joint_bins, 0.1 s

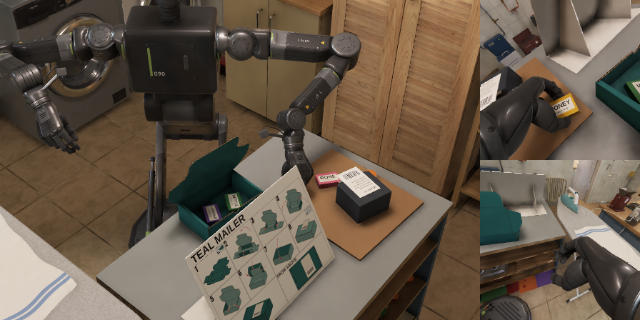R joints 60 81 -44 122 98 -60 37, 398 -249 1074, -10 46 -88, 98 21 0, 30, tips 15 24 124, 23 70 126, 6 69 125, -10 40 66, -21 39 59. L joints 25 89 -46 127 36 -52 93, 396 378 889, 13 -22 -97, -87 -49 0, 41, tips 15 -17 125, 23 -73 125, 6 -73 125, -10 -40 61, -21 -39 55. Torso joints 303. Base. Camera 1835 308 2279, -75 -4 -66, -4 100 -1

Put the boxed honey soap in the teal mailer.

128 128 128 128 128 128 128 79 128 128 128 128 128 128 128 128 128 128 128 128 128 128 128 130 132 130 132 133 126 127 69 128 128 128 128 128 128 128 128 128 128 128 128 128 128 128 128 128 128 128
